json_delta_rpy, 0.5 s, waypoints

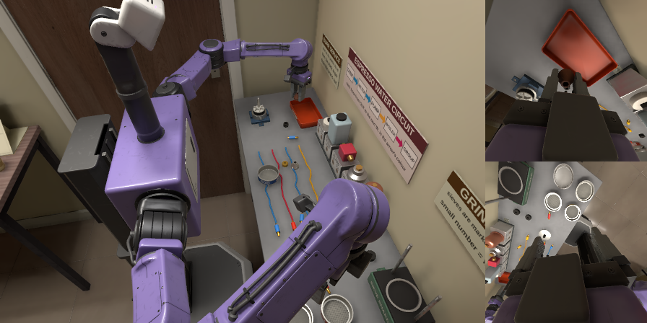R 399 -381 322, 0 0 -100, -77 -64 0, 94. L 549 475 100, 0 0 -100, 58 -82 0, 31. Base. Camera 259 -596 888, 1 68 -73, 99 -11 -9

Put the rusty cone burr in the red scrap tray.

{"right": {"position": {"x": 0.3, "y": 0.0, "z": 0.0}}, "left": {"position": {"x": 39.5, "y": -2.8, "z": -41.6}, "rotation": {"roll": 0.5, "pitch": -0.4, "yaw": -10.8}, "grip": 0.00}}
